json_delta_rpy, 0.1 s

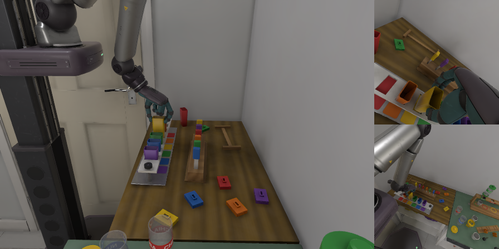R 368 -5 130, 0 1 -100, 99 -11 0, 41, tips 14 18 124, 24 74 126, 6 74 125, -10 42 56, -22 42 51. Camera 438 -843 493, 4 91 -42, 100 -4 1

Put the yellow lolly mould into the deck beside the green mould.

{"arm": {"position": {"x": 0.0, "y": 0.1, "z": -3.1}, "grip": 0.27, "ring": {"ring_x": 0.4, "ring_y": 1.1, "ring_z": -1.1}}}
